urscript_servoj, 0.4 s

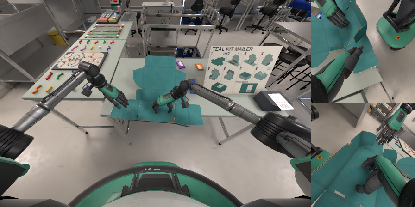R joints 48 34 -64 86 85 -62 -51, 439 -45 799, -8 0 -100, 3 100 0, 62, tips 15 9 124, 21 85 125, 4 86 125, -12 86 121, -28 88 109. L joints 39 45 -39 95 62 -93 -54, 456 271 858, -4 47 -88, -7 88 47, 30, tips 56 -104 74, 27 -143 97, 4 -153 102, -18 -145 97, -40 -122 85. Torso joints 296. Base. Head 0 50. Camera 108 0 1341, 58 0 -81, 0 -100 0
servoj([0.8463, 0.5961, -1.1205, 1.4998, 1.4889, -1.0780, -0.8962]) # right
rq_move(90) # right
set_thumb([0.015, 0.009, 0.124]) # right
set_index([0.021, 0.085, 0.125]) # right
set_middle([0.004, 0.086, 0.125]) # right
set_ring([-0.012, 0.086, 0.121]) # right
set_little([-0.028, 0.088, 0.109]) # right
servoj([0.6855, 0.7918, -0.6736, 1.6610, 1.0888, -1.6202, -0.9508]) # left
rq_move(176) # left
set_thumb([0.056, -0.104, 0.074]) # left
set_index([0.027, -0.143, 0.097]) # left
set_middle([0.004, -0.153, 0.102]) # left
set_ring([-0.018, -0.145, 0.097]) # left
set_little([-0.040, -0.122, 0.085]) # left
set_torso([0.296])
set_base([0.000, 0.000, 0.0000])
set_head([-0.0010, 0.8734])

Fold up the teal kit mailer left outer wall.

servoj([0.8725, 0.5162, -1.1107, 1.3370, 1.5191, -1.1020, -1.0041]) # right
set_thumb([0.015, 0.009, 0.125]) # right
servoj([0.6902, 0.7861, -0.6762, 1.6496, 1.0876, -1.6205, -0.9552]) # left
set_index([0.027, -0.143, 0.096]) # left
set_little([-0.040, -0.122, 0.086]) # left
